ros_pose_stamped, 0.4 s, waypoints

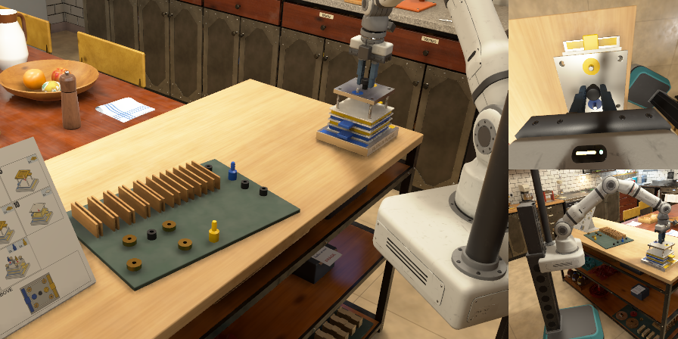R 707 -105 179, 2 -1 -100, -86 -50 -1, 25. Base. Camera -692 854 775, 80 -36 -48, -38 -92 5
pose: {position: {x: 0.7066, y: -0.1048, z: 0.1788}, orientation: {x: -0.867, y: 0.498, z: -0.009, w: 0.000}}
gripper: {position: 0.0251}
base: {forward: 0.0000, left: 0.0000, turn_left: 0.000}

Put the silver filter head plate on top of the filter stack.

pose: {position: {x: 0.7051, y: -0.1033, z: 0.1733}, orientation: {x: -0.867, y: 0.498, z: -0.008, w: 0.001}}
gripper: {position: 0.0004}
